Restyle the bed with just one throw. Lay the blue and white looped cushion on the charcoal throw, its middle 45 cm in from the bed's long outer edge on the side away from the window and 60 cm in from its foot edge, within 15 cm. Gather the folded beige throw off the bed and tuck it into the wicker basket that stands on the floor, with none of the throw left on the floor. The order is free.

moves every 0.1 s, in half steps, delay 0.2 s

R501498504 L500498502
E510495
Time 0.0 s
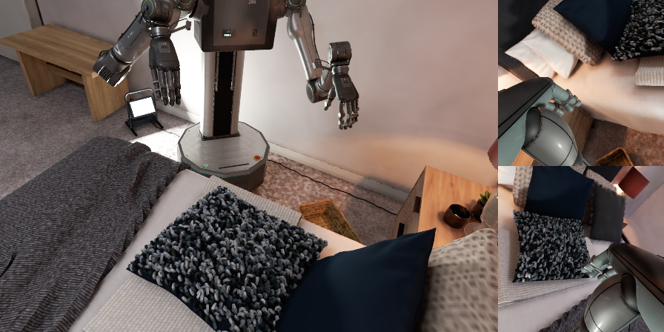C541 R450644505500600500532500405114t518487647i525624648m505625649r485625645l467623622e386651550 L604676538500600500468500595114t518513647i525376648m505376649r485375645l467377622e604688614

E534483
E562469
E580460
E576462
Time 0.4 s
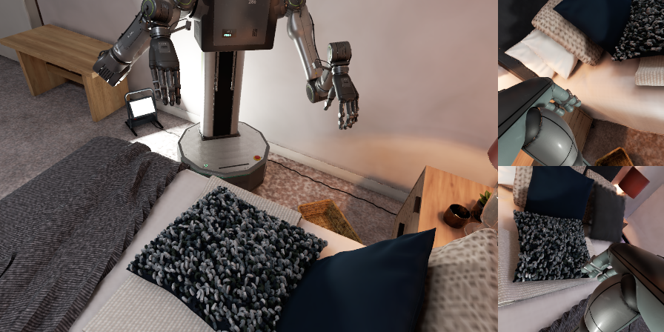C541 R450644505500600500532500405114t518487647i525624648m505625649r485625645l467623622e386651550 L604676538500600500468500595114t518513647i525376648m505376649r485375645l467377622e604688614

E551474
hold
hold
hold
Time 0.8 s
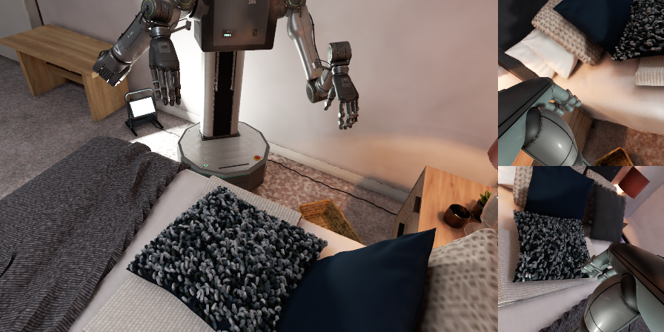C541 R450644505500600500532500405114t518487647i525624648m505625649r485625645l467623622e386651550 L604676538500600500468500595114t518513647i525376648m505376649r485375645l467377622e603688614

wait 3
L502500502
R502506502e506512499 L502508502e500508500
R502520502e506528499 L502522502e500524500
R500538502e506546499 L502540502e500542500
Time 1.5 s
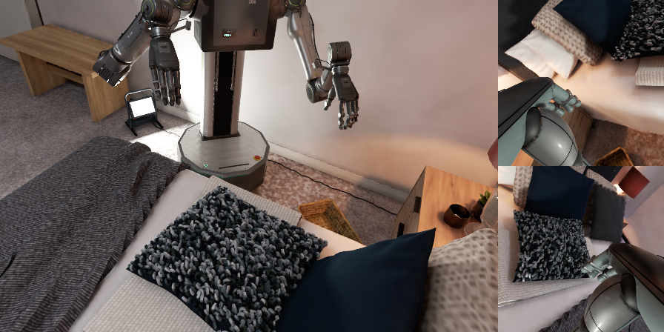C541 R450644505500600500532500405114t518487647i525624648m505625649r485625645l467623622e386651550 L604676538500600500468500595114t518513647i525376648m505376649r485375645l467377622e603688614

R500556502e506562501 L502556502e497556504
R500564502e506568503 L502564502e495562505
R502564502e506568503 L499564504e495562505
R502556502e506564501 L499558504e498558502
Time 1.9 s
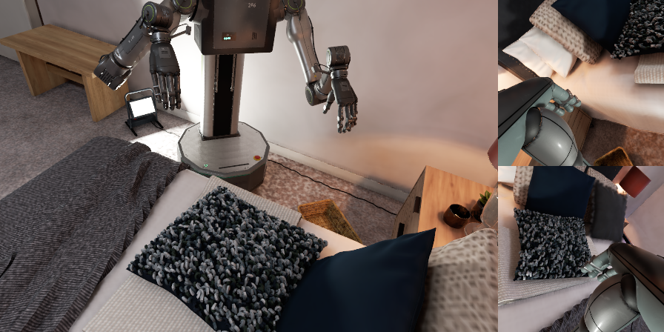C541 R450649505500600500532500405114t518487647i525624648m505625649r485625645l467623622e386656551 L604682538500600500468500595114t518513647i525376648m505376649r485375645l467377622e603694614

R502552502e506560499 L499556504e498556500
R502550502e507558497 L502552502e500554498
R502550502e507558497 L502552502e500554498
R499548504e505556497 L502548502e503552496
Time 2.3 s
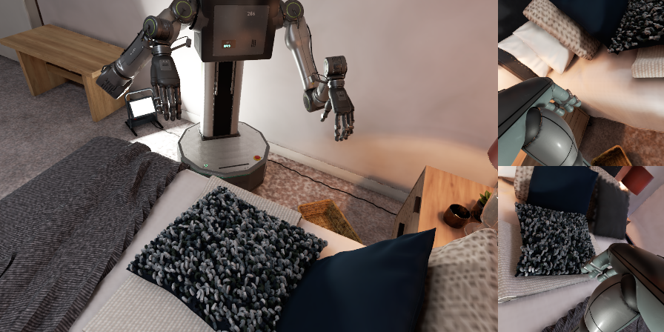C541 R450659505500600500532500405114t518487647i525624648m505625649r485625645l467623622e386666551 L604692538500600500468500595114t518513647i525376648m505376649r485375645l467377622e603703615

R499538504e505546493 L502538502e505544493
hold
hold
hold
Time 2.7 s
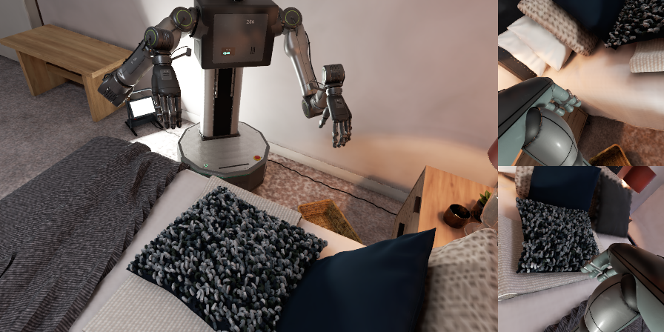C541 R450668505500600500532500405114t518487647i525624648m505625649r485625645l467623622e386674551 L604700538500600500468500595114t518513647i525376648m505376649r485375645l467377622e603711615

L500500502
hold
hold
hold
R523514491482496497500 L495504495496514499500t500498501i500502501m500502500r500502500l500501501
